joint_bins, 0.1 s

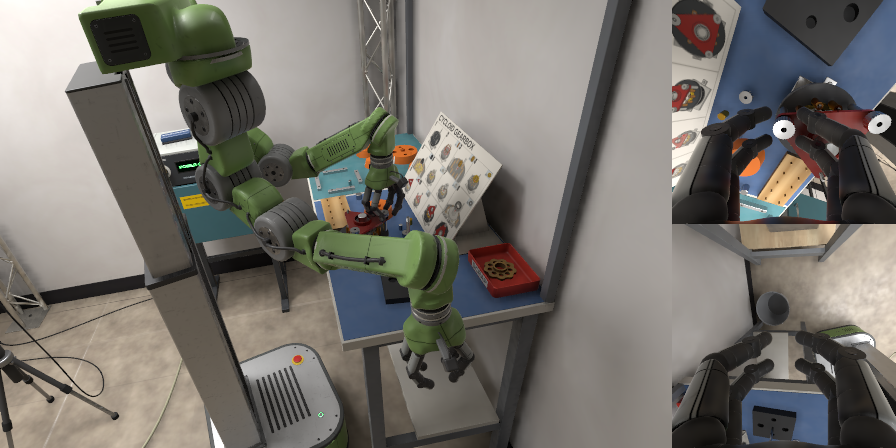R joints 64 -17 74 51 137 132 -97, 286 -576 131, 10 -2 -99, -97 24 -10, 25, tips 18 -20 146, 18 21 147, -18 21 147, -18 -20 147. L joints -35 14 22 81 111 159 157, 456 -64 119, 0 0 -100, -98 -21 0, 27, tips 18 21 147, 18 -21 147, -18 -21 147, -18 22 146. Torso joints 780. Base. Camera 9 -951 759, 27 79 -56, 92 -38 -11

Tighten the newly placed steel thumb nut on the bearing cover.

128 128 128 128 128 128 128 50 128 128 128 128 128 128 128 128 128 128 128 128 128 128 128 128 128 128 126 36 128 126 128 128 130 128 128 130 128 128 126 128 128 128 128 128
